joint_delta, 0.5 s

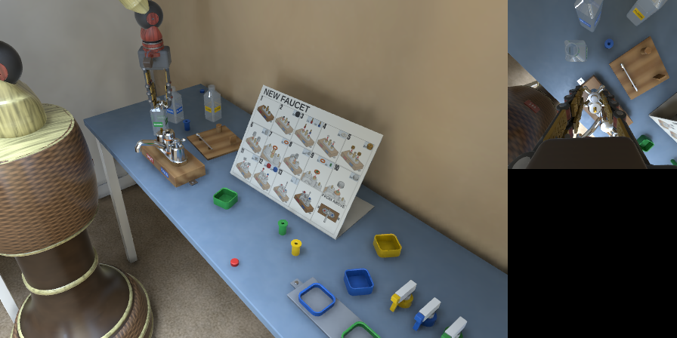R joints 11 -3 38 109 1 35 -63, 452 -81 182, 0 1 -100, 77 -64 0, 37. Torso joints 279. Base. Camera -114 -1239 809, 52 62 -59, 77 -64 0

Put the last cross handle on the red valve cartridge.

R583490528534492450494491
